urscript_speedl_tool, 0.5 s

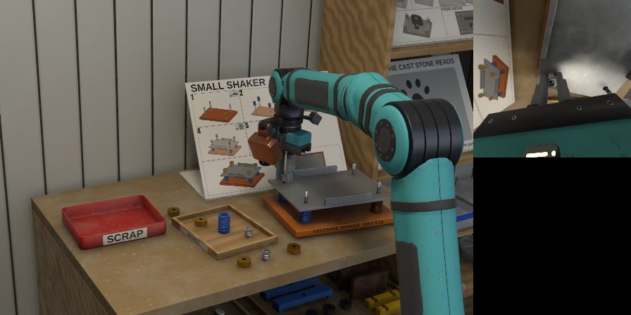R 139 673 1620, 0 100 0, 75 0 -67, 17. Camera 762, 1 36 93, 100 -3 0

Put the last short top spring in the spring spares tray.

speedl(in_tool([-0.040, -0.013, -0.108, 0.00, 0.00, 0.12]), a=5)
rq_move(255)
